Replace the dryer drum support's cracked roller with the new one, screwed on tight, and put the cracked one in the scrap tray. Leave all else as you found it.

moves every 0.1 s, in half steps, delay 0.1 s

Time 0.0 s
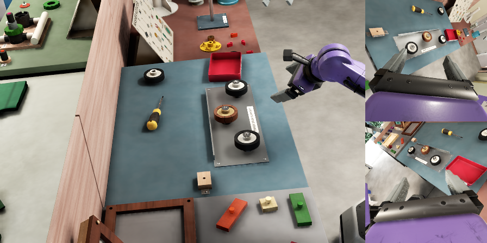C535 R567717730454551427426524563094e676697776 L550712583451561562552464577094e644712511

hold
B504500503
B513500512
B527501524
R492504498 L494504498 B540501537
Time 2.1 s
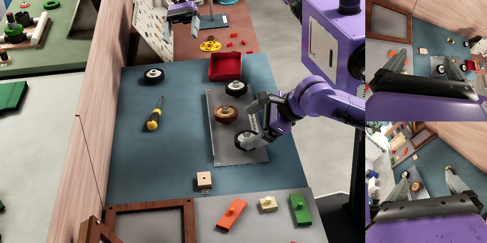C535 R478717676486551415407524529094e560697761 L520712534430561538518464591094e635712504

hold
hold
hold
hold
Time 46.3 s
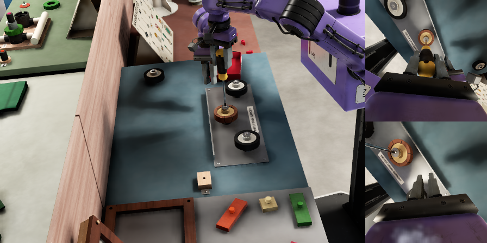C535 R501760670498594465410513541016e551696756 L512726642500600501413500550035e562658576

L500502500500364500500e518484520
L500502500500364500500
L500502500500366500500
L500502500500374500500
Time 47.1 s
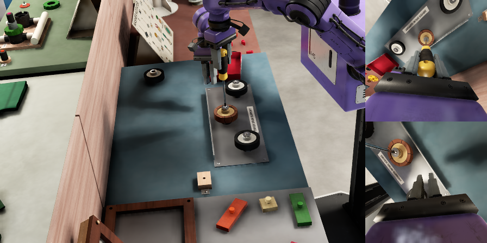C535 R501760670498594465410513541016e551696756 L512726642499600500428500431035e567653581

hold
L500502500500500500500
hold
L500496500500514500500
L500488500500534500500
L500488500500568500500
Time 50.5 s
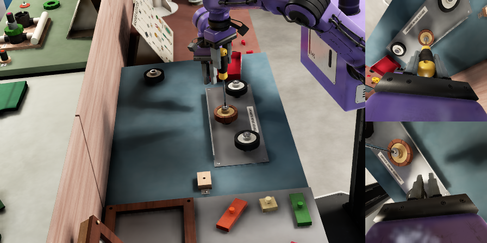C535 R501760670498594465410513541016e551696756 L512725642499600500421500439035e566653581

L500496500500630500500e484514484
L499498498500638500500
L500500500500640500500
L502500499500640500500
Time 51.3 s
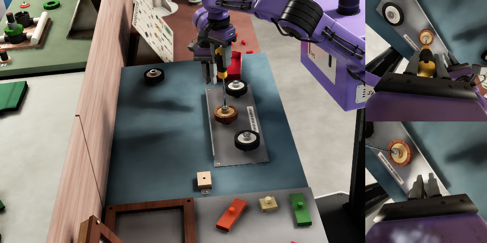C535 R501760670498594465410513541016e551696756 L512725642500600500439500580035e561658575

L502500499500640500500
L500500500500640500500
L500500500500638500500
L500498500500640500500e495508496
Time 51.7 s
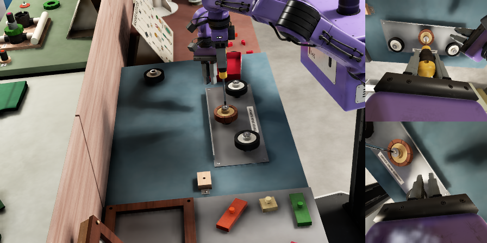C535 R501760670498594465410513541016e551696756 L512725642501600500518500598035e559661574

L500498500500640500500
L502500499500640500500
L500500500500640500500
L500500500502640499500
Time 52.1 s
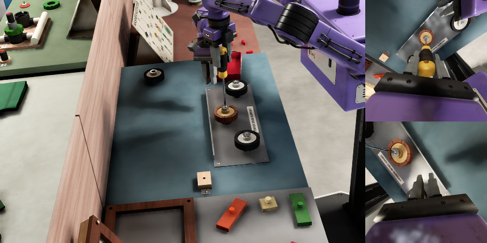C535 R501760670498594465410513541016e551696756 L512725642500600499585500553035e558662573

L500498500500640500500
L502500499500638500500
L502498499500638500500e499502498
L500500500499634498500
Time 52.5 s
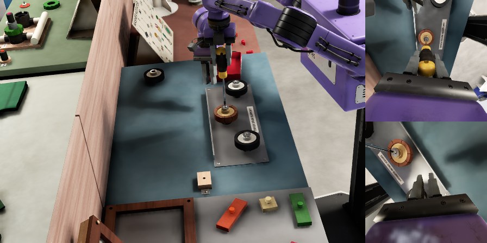C535 R501760670498594465410513541016e551696756 L512725642500600500596500474035e557664572

L500506500500610500500
L500514500500576500500
L500514500500528500500
L500508500500488500500
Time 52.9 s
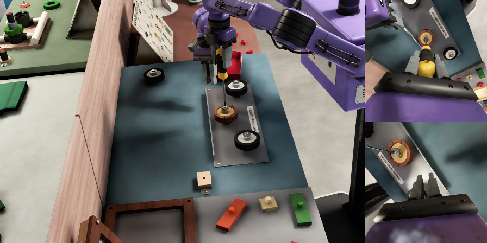C535 R501760670498594465410513541016e551696756 L512726642500600499564500423035e556665572

L500502500500438500500
L500502500500400500500
L500502500500376500500
L500502500500368500500e505492504
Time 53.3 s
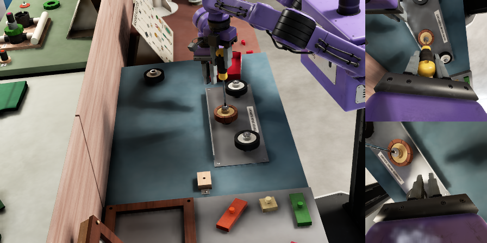C535 R501760670498594465410513541016e551696756 L512726642500600499587500450035e556665572

L500502500500366500500
L500502500500366500500
L500502500500366500500
L500502500500366500500e507490505
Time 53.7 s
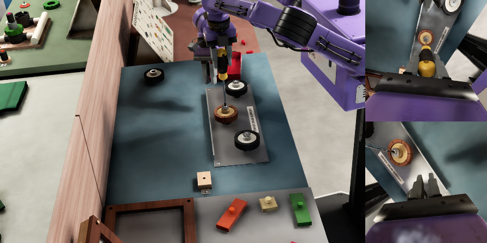C535 R501760670498594465410513541016e551696756 L512726642500600500596500526035e557664573

L500502500500366500500
L500502500500368500500
L500502500500368500500
L500502500500368500500
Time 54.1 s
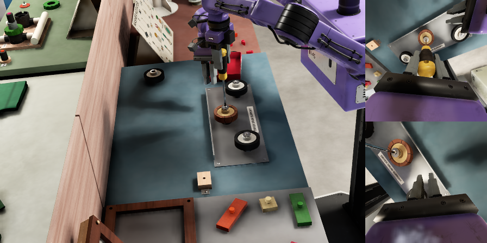C535 R501760670498594465410513541016e551696756 L512726642501600500549500587035e558662573

L500502500500366500500
L500502500500366500500e510486510
L500502500500366500500
L500502500500368500500
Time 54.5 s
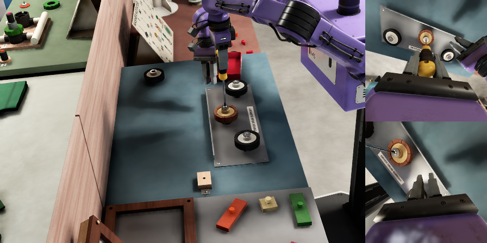C535 R501760670498594465410513541016e551696756 L512726642500600501473499596035e559661574

L500502500500368500500
L500502500500368500500
L500502500500368500500
L500502500500374500500e514484517
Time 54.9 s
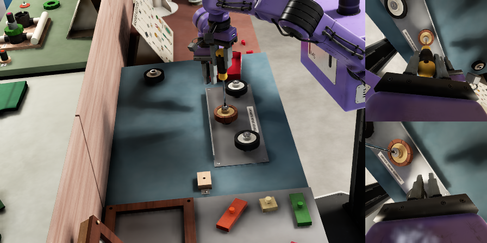C535 R501760670498594465410513541016e551696756 L512726642500600501413499549035e561658575

L500502500500412500500
L500502500499454498500
hold
hold
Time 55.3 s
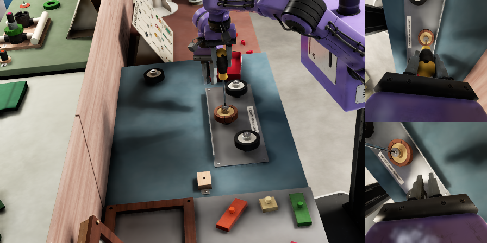C535 R501760670498594465410513541016e551696756 L512726642500600500400500502035e563656577

L500502500500500500500
hold
hold
L500486500
R499500498503502501500 L502470495
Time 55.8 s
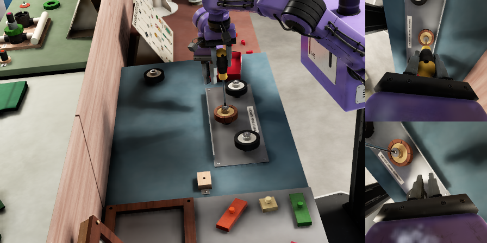C535 R501760670498594465410513541016e551696756 L512726642500600500400500501035e563656578

R504500491504506500500 L507448475
R508500482508512498500 L513440449500502500500
R516500463511522496500 L520450418
R519498448517532493500 L525470394500504500500
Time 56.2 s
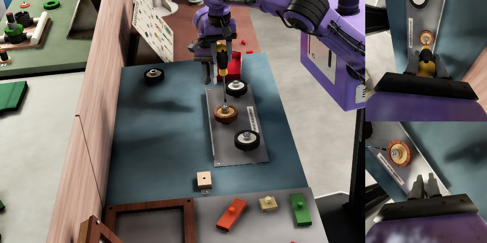C535 R501760669498595467411513544016e550695755 L512720639500600500400500502035e566654575

R522498437520538491500 L528490379
R523498434523540492500 L530498373
R524498436523542492500 L529502376499504498500
R525498438521542493500 L528504383
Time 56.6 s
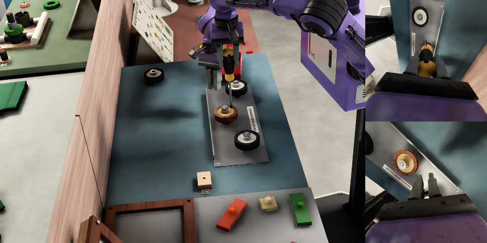C535 R505760660497598479422511562016e540688746 L517716620499600501400499503035e573650558

R527498437521542493500 L522504405
R527500437521540493500 L516502431
R523508443518536492500 L508500461
R518520455515530494500 L505500484
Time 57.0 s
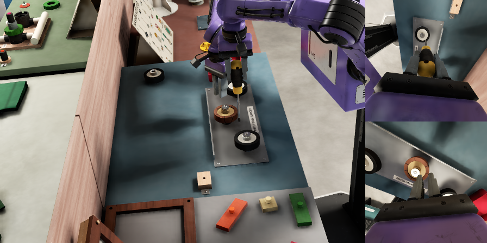C535 R509759649497600493440504580016e531681731 L521717603500600501400500505035e581650545

R512530473509520495500
R508538486
R503532496502504499500
R501522497
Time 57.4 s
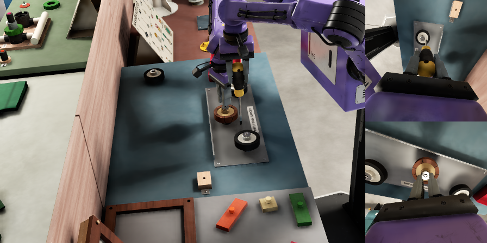C535 R512764642500600500452500588016e525680720 L521717601500600500400500505035e582650543

R499510498 L500500500500502500500
hold
hold
hold
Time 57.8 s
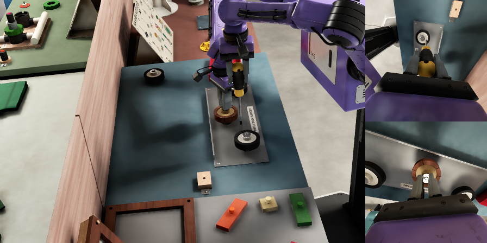C535 R512766642500600501453499588016e524681719 L522717601500600500400500506035e582650543

R501502502500500500484
hold
L500498500
hold
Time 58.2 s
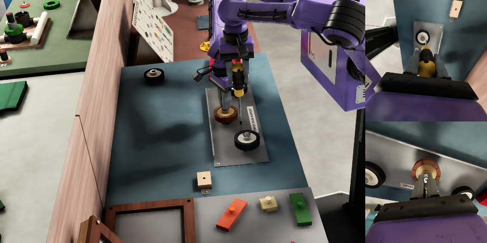C535 R512766642500600501453499588010e525681719 L521717601500600500400500506035e582650543

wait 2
R500492500
R500478500
R500458500
R497446506500502500500
R472448536500512500500
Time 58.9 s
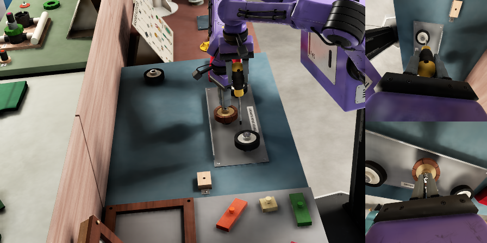C535 R512763642500600501453499588010e525680720 L521717601500600500400500506035e582650543

R446462572500522500500
R424480598500530500500
R417494606500532500500
R417502606500532500500
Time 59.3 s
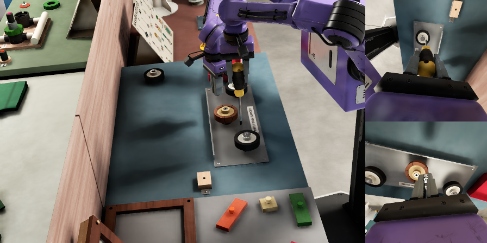C535 R504756651500600500462500593010e530678728 L522717601500600500400500506035e582650543

R418504603502532499500
R420504602503532501500
R418504603503532501500
R419504605501532502500
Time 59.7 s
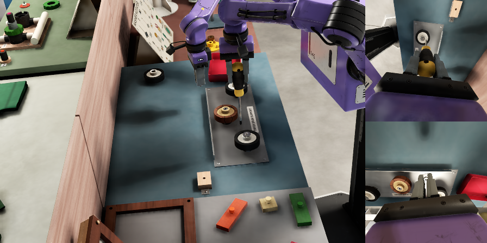C535 R490756669501600500480500598010e535681737 L521717601500600500400500506035e582650543

R419506605501532502500
R418506603501532502500
R418506603501532502500
R418504603500532500500
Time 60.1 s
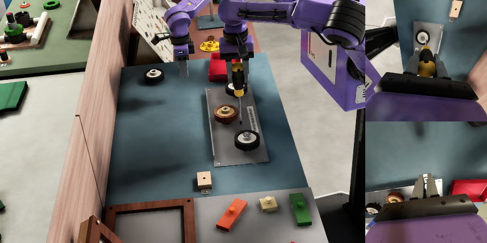C535 R476757687501600500499500600010e537684742 L521717601500600500400500506035e582650543

R418504603500532500500
R420506602503532501500
R420508602503532501500
R421512600503530501500
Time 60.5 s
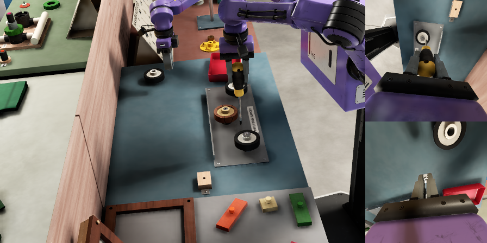C535 R462758705501600499518500598010e536686741 L521717601500600500400500506035e582650543

R424514593501528502500
R439516575501520502500
R457514554501514502500
R477508529501508502500
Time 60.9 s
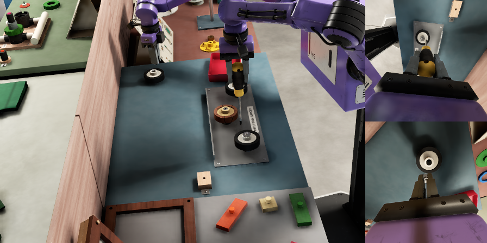C535 R450760721501600500535500594010e530690735 L521717601500600500400500506035e582650543

R490504510
hold
hold
hold
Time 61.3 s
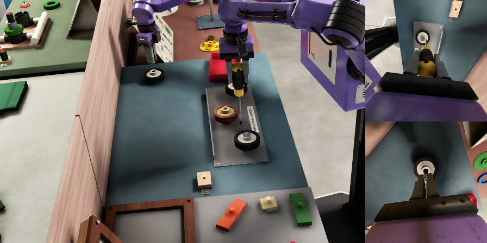C535 R447762725501600500538500592010e529692733 L521717601500600500400500506035e582650543

hold
hold
R500498500
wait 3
R500508500
R500518500
R500532500
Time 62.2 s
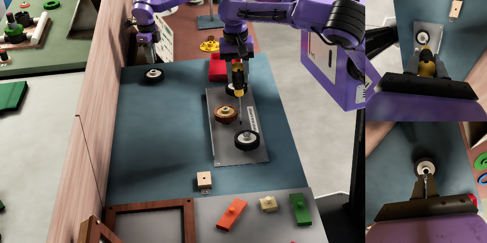C535 R447762725501600500538500592010e529692733 L521717601500600500400500506035e582650543

R499538498
R499540498
R502536499
R502526499
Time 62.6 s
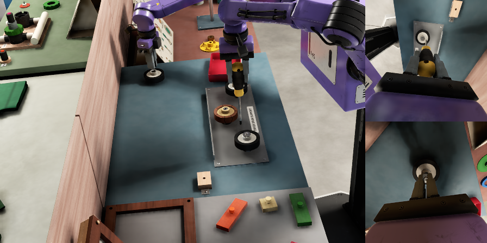C535 R446769725501600500538500592010e528694733 L521717601500600500400500506035e582650543

R502518499
R500508500
R500504500500500500512
hold
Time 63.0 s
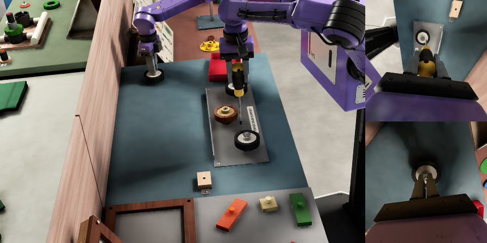C535 R446772725501600500538500592010e527696733 L521717601500600500400500506035e582650543

hold
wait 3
R500482500
R503464496500498500540
R519444476499492503540
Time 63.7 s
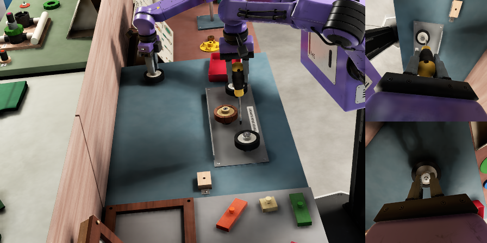C535 R446771725501600500538500592022e527696733 L521717601500600500400500506035e582650543

R539438451500484504540
R563448424498474505536
R576466407499466507500
R584486396499462507500
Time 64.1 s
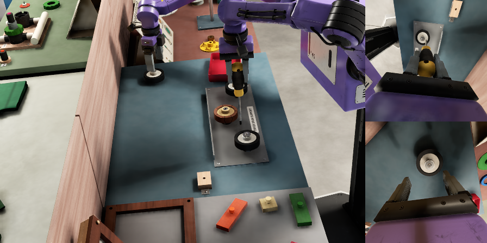C535 R451762718498600500531500595094e532690738 L521717601500600500400500506035e582650543

R583494391499462507500
R583498391498462505500
R585498390498464505500
R585496390498462505500
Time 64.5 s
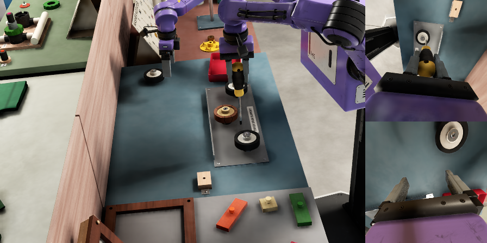C535 R466760700494600499509501600094e539687744 L521717601500600500400500506035e582650543

R588496391498462505500
R586496392497462506500
R586498392498462508500
R585498390498462508500
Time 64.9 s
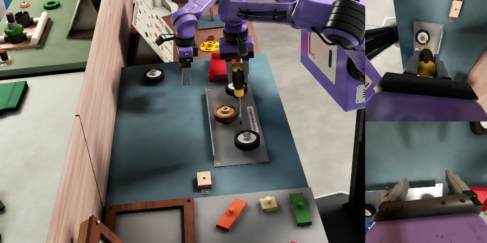C535 R480759682490599497487502599094e540685745 L521717601500600500400500506035e582650543

R585498390498462508500
R585498390498462505500
R585500390498464505500
R584510393498464505500
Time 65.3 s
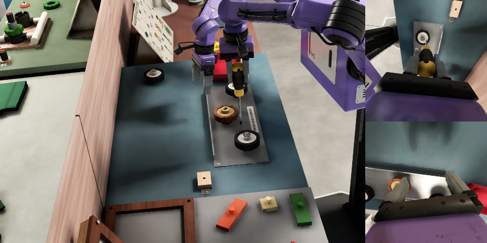C535 R495759663486599494465501594094e537682740 L521717601500600500400500506035e582650543

R579518400498468505500
R564522418497474504500
R546520440497482504500
R527512466498490501500
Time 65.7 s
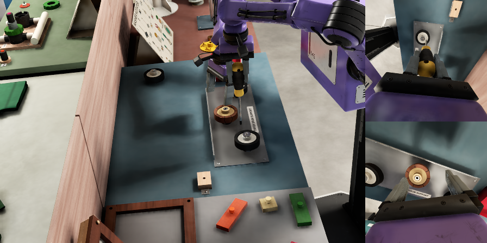C535 R508761646484598491448500585094e531679729 L521717601500600500400500506035e582650543

hold
hold
R500500500
hold
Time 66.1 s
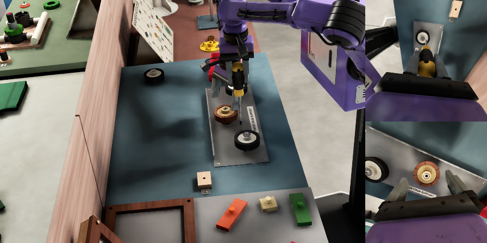C535 R512763642484598489444500583094e529679726 L521717601500600500400500506035e582650543

hold
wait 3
R500506500
R500516500
R500530500
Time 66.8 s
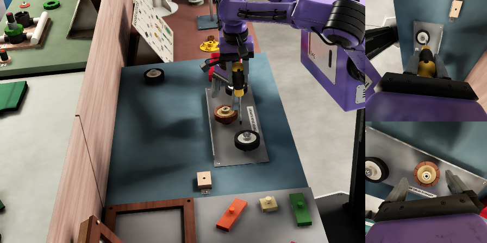C535 R511763642484598489444500583094e529679726 L521717601500600500400500506035e582650543

R500542500
R499550498
R500550500
R500542500
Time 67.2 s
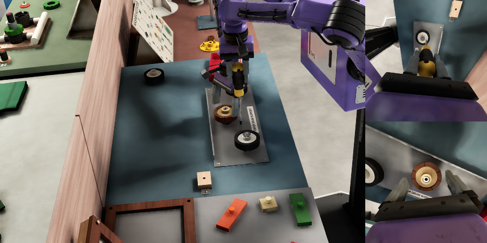C535 R511770642484598489444500583094e527682725 L521717601500600500400500506035e582650543

R500528500
R500516500
hold
hold
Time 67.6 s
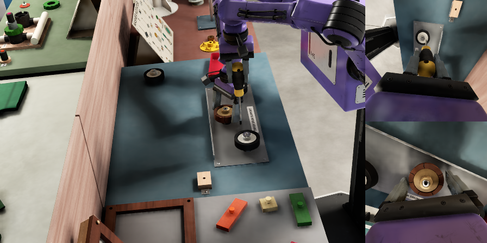C535 R511775642484598489444500583094e525684723 L521717601500600500400500506035e582650543

R502500499500500500460
R502500499500500500460
R502500499500500500460
R500500500500500500490
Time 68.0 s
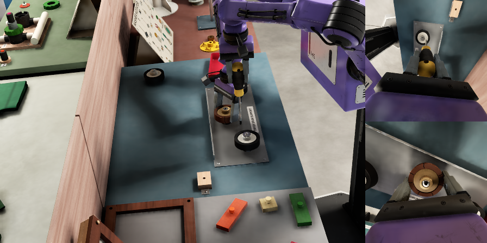C535 R511775642484598489444500583079e525684723 L521717601500600500400500506035e582650543

R500500500500500500490
R500500500500500500490
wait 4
R500486500
R500472500
R500446500
R500428500
R500414500
